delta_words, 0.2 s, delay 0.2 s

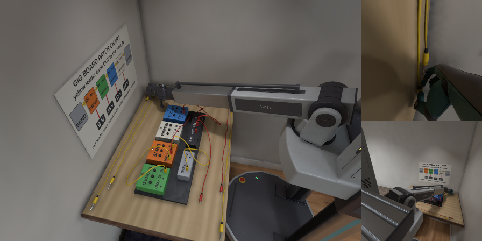R -187 885 1121, 18 57 80, -98 0 22, 0, tips 17 35 104, 22 60 104, 7 32 74, -8 28 68, -17 30 58. Base. Camera 902, -1 72 69, 100 1 0

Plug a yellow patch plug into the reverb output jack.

R down 4 tipaway 0 open 1t502514492i500488493m500502503r499501502l500501503 B500500500
